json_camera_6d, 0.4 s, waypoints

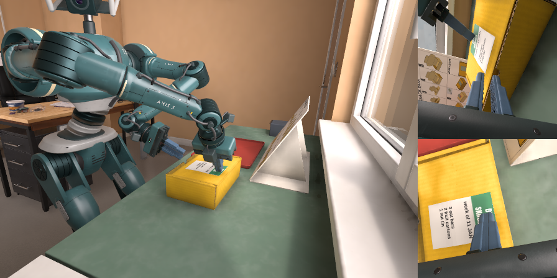R 31 84 705, 17 69 71, 91 16 -37, 0. L -97 49 786, 86 50 -11, -41 80 43, 12. Base. Camera 380, 3 -95 -30
{"right": {"position": [0.031, 0.084, 0.705], "rotation": [0.370, -0.710, 0.600, 0.914, 0.161, -0.374], "gripper": 0.000}, "left": {"position": [-0.097, 0.049, 0.786], "rotation": [-0.306, 0.323, -0.895, -0.409, 0.805, 0.430], "gripper": 0.012}, "base": [0.000, 0.000, 0.000]}

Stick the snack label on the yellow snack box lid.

{"right": {"position": [0.030, 0.090, 0.707], "rotation": [0.377, -0.705, 0.600, 0.909, 0.159, -0.385], "gripper": 0.000}, "left": {"position": [-0.092, 0.075, 0.816], "rotation": [-0.411, 0.257, -0.875, -0.415, 0.801, 0.431], "gripper": 0.012}, "base": [0.000, 0.000, 0.000]}
